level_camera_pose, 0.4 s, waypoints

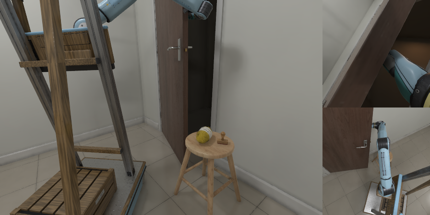R 212 -229 1278, -19 56 81, 0 -82 57, 0, tips 60 98 80, 24 80 105, 5 84 111, -13 78 106, -32 68 91. Camera 960, -2 30 95, 100 5 0
R553443570481556581500418557000t500500500i500500500m500500500r500500500l500500500

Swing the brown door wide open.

R532440565485557581488418555000t505497499m500499499r499500499l500499500
